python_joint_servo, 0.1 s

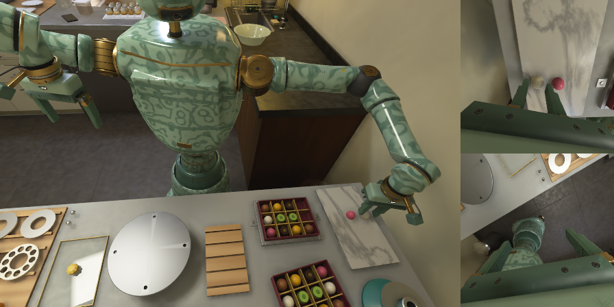R joints 136 52 -94 127 -97 119 -144, 343 -200 284, 0 1 -100, 0 -100 -1, 110. L joints 60 98 -70 83 -107 86 -41, 329 655 45, 0 -1 -100, 0 -100 1, 33. Torso joints 289. Base. Camera 707 243 659, -66 -7 -75, -16 99 4
right.servo_j([2.372, 0.916, -1.633, 2.219, -1.690, 2.074, -2.519])
right.gripper.move(0.110)
left.servo_j([1.051, 1.715, -1.215, 1.448, -1.868, 1.506, -0.708])
left.gripper.move(0.033)
torso.move(0.289)
base.move(0.000, 0.000, 0.000)

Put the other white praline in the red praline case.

right.servo_j([2.373, 0.917, -1.633, 2.219, -1.690, 2.074, -2.520])
left.servo_j([1.043, 1.710, -1.232, 1.447, -1.855, 1.472, -0.694])
